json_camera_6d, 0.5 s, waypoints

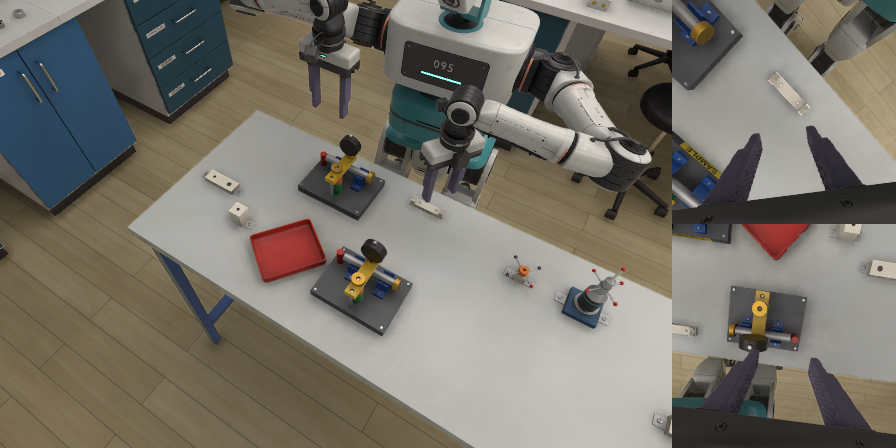R -15 -284 1074, 0 58 81, -84 -44 31, 66. L 248 -78 1066, 0 58 82, 92 -31 22, 60. Base. Camera 959, 0 -58 -82
{"right": {"position": [-0.015, -0.284, 1.074], "rotation": [-0.537, 0.687, -0.490, -0.844, -0.437, 0.312], "gripper": 0.066}, "left": {"position": [0.248, -0.078, 1.066], "rotation": [-0.381, -0.754, 0.535, 0.925, -0.311, 0.220], "gripper": 0.060}, "base": [0.000, 0.000, 0.000]}

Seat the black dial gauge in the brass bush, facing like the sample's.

{"right": {"position": [-0.017, -0.285, 1.074], "rotation": [-0.538, 0.687, -0.489, -0.843, -0.441, 0.308], "gripper": 0.066}, "left": {"position": [0.248, -0.078, 1.066], "rotation": [-0.381, -0.754, 0.535, 0.925, -0.311, 0.219], "gripper": 0.060}, "base": [0.000, 0.000, 0.000]}
